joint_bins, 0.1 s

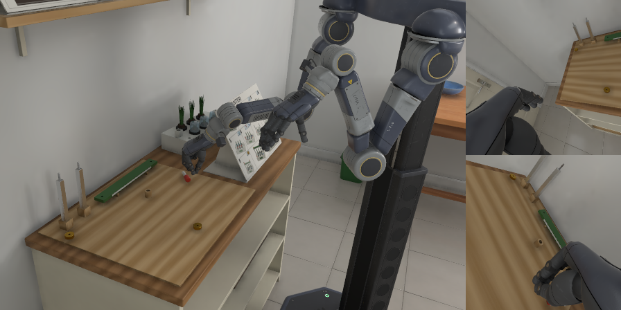R joints 22 20 -36 74 -14 -62 36, 557 -225 121, -3 -10 -99, 95 -32 0, 0, tips 14 40 125, 23 48 125, 6 50 125, -10 41 64, -22 40 58. L joints -13 26 1 126 -8 -116 6, 428 146 385, 0 0 -100, -100 0 0, 96, tips 15 12 123, 21 -106 124, 4 -106 125, -13 -107 122, -28 -104 102. Torso joints 835. Base. Camera 924 1025 835, -34 -83 -45, -93 35 5

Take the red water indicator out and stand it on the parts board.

128 128 128 128 128 128 128 0 129 130 128 128 128 128 128 128 128 128 128 127 129 128 127 128 128 128 128 128 128 128 255 128 128 128 128 128 128 128 128 128 128 128 128 128 128 128 128 128 128 128
